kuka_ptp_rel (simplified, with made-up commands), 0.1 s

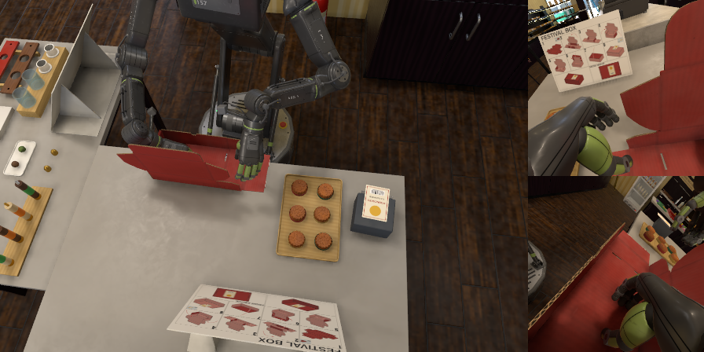R joints 45 10 -41 58 70 -79 -74, 509 -35 798, 0 0 -100, -14 99 0, 46, tips 15 16 125, 21 78 126, 4 76 125, -12 76 122, -27 78 109. L joints 35 40 -39 109 27 -76 72, 536 196 924, 14 -32 -94, -93 -37 -1, 57, tips 15 -11 124, 21 -83 125, 4 -83 125, -13 -83 122, -27 -86 109. Torso joints 458. Base. Camera 1043 466 2011, -41 -15 -90, -27 96 -4

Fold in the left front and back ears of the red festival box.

R: GRIP(61.1)
R: SET_index({index_x -0.1, index_y -1.8, index_z 0.7})
L: PTP_REL {A1 -0.53, A2 -0.91, A3 -0.44, A4 -1.40, A5 -1.35, A6 0.43, A7 0.67}
L: GRIP(57.0)
